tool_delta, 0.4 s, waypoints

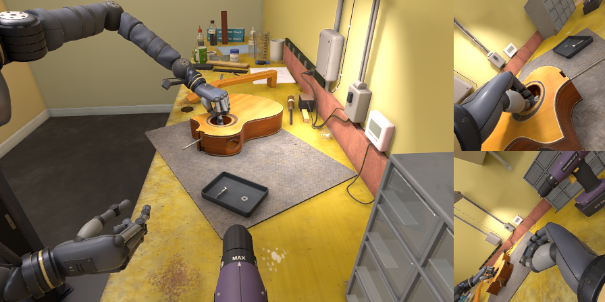R -176 351 373, 34 0 94, 94 0 -34, 14, tips 15 26 124, 15 67 126, 6 43 75, -10 41 66, -22 39 60. L -38 423 850, 28 94 -21, -73 35 59, 0, tips 12 -42 125, 16 -52 126, 6 -44 71, -10 -41 62, -21 -39 57. Camera 495, -2 53 85, 100 4 0

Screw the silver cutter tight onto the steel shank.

R497506501500500501500t500500500i500500500m500499500r500500500l500500500 L499498499493501500500t503495499i501508498m500500500r500500501l500500501
